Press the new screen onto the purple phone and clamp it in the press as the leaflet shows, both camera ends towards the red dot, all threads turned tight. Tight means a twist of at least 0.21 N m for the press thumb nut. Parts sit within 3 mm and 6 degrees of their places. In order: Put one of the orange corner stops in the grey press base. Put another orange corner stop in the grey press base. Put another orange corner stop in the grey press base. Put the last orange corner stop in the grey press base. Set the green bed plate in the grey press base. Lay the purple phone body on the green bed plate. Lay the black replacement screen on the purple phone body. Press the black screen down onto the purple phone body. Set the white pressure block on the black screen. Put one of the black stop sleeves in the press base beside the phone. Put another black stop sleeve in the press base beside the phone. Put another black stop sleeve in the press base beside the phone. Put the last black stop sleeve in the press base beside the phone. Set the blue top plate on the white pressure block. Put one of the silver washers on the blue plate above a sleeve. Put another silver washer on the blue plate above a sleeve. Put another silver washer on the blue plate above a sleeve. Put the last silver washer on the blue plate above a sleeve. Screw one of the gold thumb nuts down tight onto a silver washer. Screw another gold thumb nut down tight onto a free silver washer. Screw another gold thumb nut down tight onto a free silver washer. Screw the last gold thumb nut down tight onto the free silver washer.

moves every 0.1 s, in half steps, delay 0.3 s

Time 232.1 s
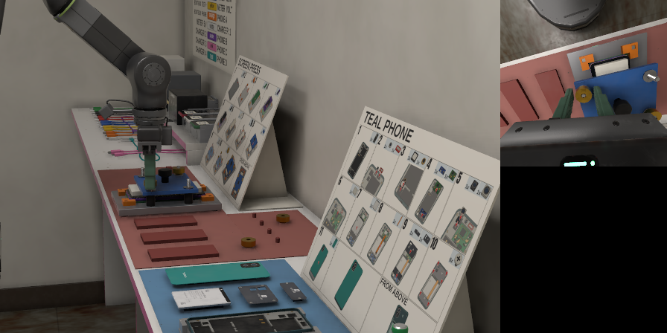C513 R450607667500600500487500599035e389479661

hold
hold
R498498498500550500500
R498498498500600500500
R498500498500618500500
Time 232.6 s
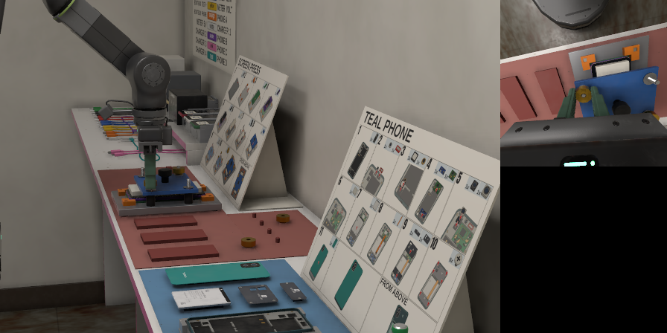C513 R450607667500600500486500599025e389479661

R498500498500618500500
R498500500500620500500
R498500500500620500500
R498500500502618500500
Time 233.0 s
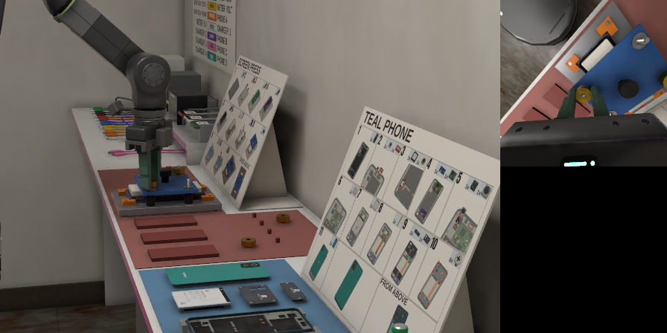C513 R450607667500600500562500578025e389479661

R498500498502618500500
R498500498500620500500
R498498498500620500500
R498498500500620500500
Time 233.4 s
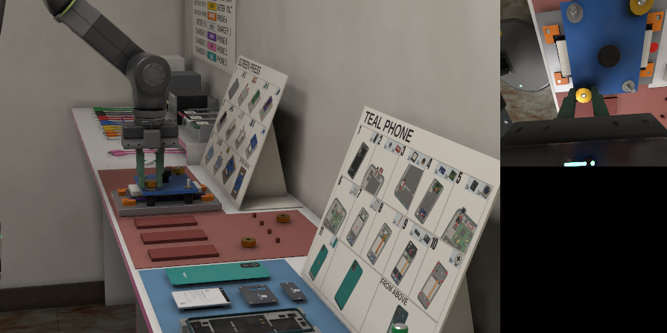C513 R450607667500600500600500501025e389479661

R498498500500620500500
R498498498500620500500
R498498498500620500500
R498498498500618500500
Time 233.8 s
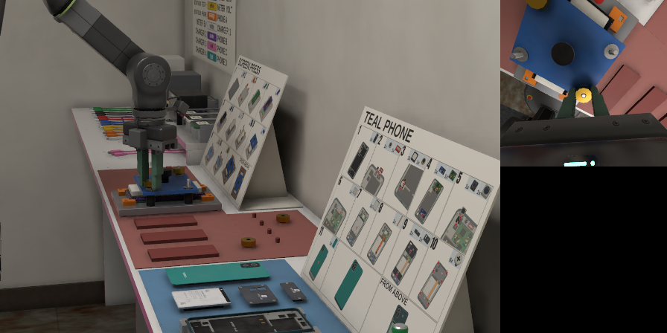C513 R450607667500600500563500422025e389479661

R498498498500618500500
R498498498500620500500
R498500498500620500500
R498500498500620500500
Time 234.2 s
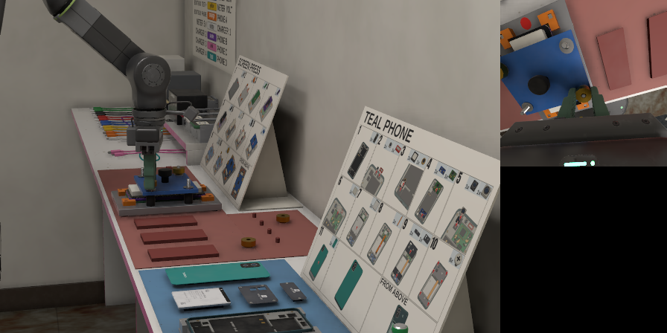C513 R450607667500600500479500402025e389479661

R498500498500620500500
R498500498500618500500
R498500498500618500500
R498500498500620500500
